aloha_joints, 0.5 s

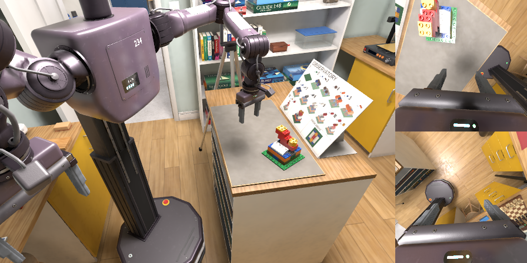R joints 29 137 -17 129 -77 43 115, 283 -418 1248, 0 0 -100, 0 -100 0, 110. L joints 100 64 -113 115 -75 -2 -72, 412 286 1012, 1 0 -100, -53 -85 -1, 70. Torso joints 850. Base. Camera 595 -483 1557, -39 68 -62, 90 44 -8
[1.742, 1.115, -1.969, 2.003, -1.314, -0.042, -1.259, 0.64, 0.511, 2.385, -0.291, 2.250, -1.338, 0.747, 2.005, 1.00, 0.850, 0.000, 0.000, 0.000]

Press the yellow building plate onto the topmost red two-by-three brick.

[1.761, 1.167, -1.976, 2.129, -1.335, -0.061, -1.188, 0.64, 0.508, 2.384, -0.289, 2.249, -1.338, 0.747, 2.006, 1.00, 0.850, 0.000, 0.000, 0.000]
